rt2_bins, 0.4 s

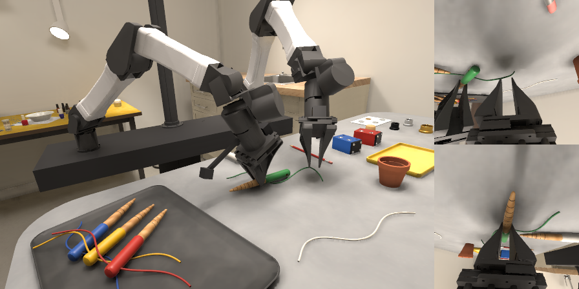R 450 72 16, -1 51 -86, -100 -4 -1, 15. L 492 210 45, 45 -38 -81, 65 76 0, 20. Camera 899 -231 312, -86 38 -34, 43 90 -6

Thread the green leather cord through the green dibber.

0 129 128 128 129 128 128 221 130 128 129 129 126 126 187
